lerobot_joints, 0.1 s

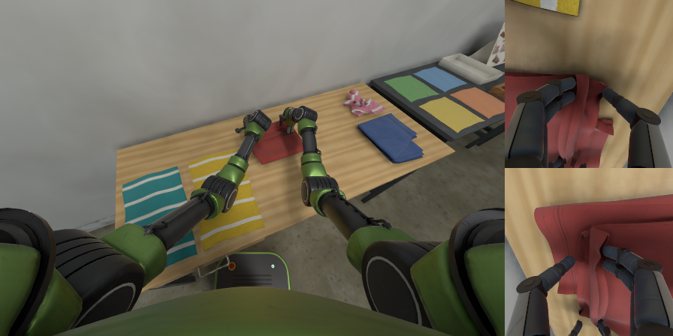R joints 1 38 63 28 -49 147, 810 -177 842, 28 12 -95, -87 -39 -31, 41, tips 0 -29 146, 12 29 146, -12 28 146. L joints -24 40 61 -40 -68 -125, 745 16 837, 18 8 -98, 88 43 19, 40, tips 0 29 146, 12 -28 147, -12 -28 147. Torso joints 538. Base. Head 0 57. Camera 105 -1 1530, 54 0 -84, 0 -100 0
{"right_j1.pos": 1.0, "right_j2.pos": 37.7, "right_j3.pos": 63.5, "right_j4.pos": 28.0, "right_j5.pos": -49.2, "right_j6.pos": 146.8, "right_grip.pos": 32, "right_thumb_x.pos": 0.0, "right_thumb_y.pos": -29.4, "right_thumb_z.pos": 145.6, "right_index_x.pos": 11.5, "right_index_y.pos": 28.5, "right_index_z.pos": 146.5, "right_middle_x.pos": -11.5, "right_middle_y.pos": 27.8, "right_middle_z.pos": 146.5, "left_j1.pos": -24.3, "left_j2.pos": 40.1, "left_j3.pos": 60.7, "left_j4.pos": -40.2, "left_j5.pos": -67.8, "left_j6.pos": -125.0, "left_grip.pos": 32, "left_thumb_x.pos": 0.0, "left_thumb_y.pos": 29.0, "left_thumb_z.pos": 145.7, "left_index_x.pos": 11.5, "left_index_y.pos": -27.8, "left_index_z.pos": 146.9, "left_middle_x.pos": -11.5, "left_middle_y.pos": -28.0, "left_middle_z.pos": 146.9, "t1.pos": 537.8, "forward.pos": 0.0, "left.pos": 0.0, "turn_left.pos": 0.0, "pan.pos": 0.0, "tilt.pos": 57.4}

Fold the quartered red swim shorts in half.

{"right_j1.pos": 0.6, "right_j2.pos": 39.2, "right_j3.pos": 59.9, "right_j4.pos": 30.5, "right_j5.pos": -45.0, "right_j6.pos": 144.5, "right_grip.pos": 32, "right_thumb_x.pos": 0.0, "right_thumb_y.pos": -29.4, "right_thumb_z.pos": 145.7, "right_index_x.pos": 11.5, "right_index_y.pos": 29.2, "right_index_z.pos": 146.4, "right_middle_x.pos": -11.5, "right_middle_y.pos": 27.7, "right_middle_z.pos": 146.5, "left_j1.pos": -23.7, "left_j2.pos": 41.7, "left_j3.pos": 57.0, "left_j4.pos": -42.5, "left_j5.pos": -64.7, "left_j6.pos": -123.3, "left_grip.pos": 32, "left_thumb_x.pos": 0.0, "left_thumb_y.pos": 29.5, "left_thumb_z.pos": 146.0, "left_index_x.pos": 11.5, "left_index_y.pos": -28.1, "left_index_z.pos": 146.3, "left_middle_x.pos": -11.5, "left_middle_y.pos": -28.2, "left_middle_z.pos": 146.3, "t1.pos": 537.9, "forward.pos": -0.1, "left.pos": 0.0, "turn_left.pos": 0.0, "pan.pos": 0.0, "tilt.pos": 57.4}
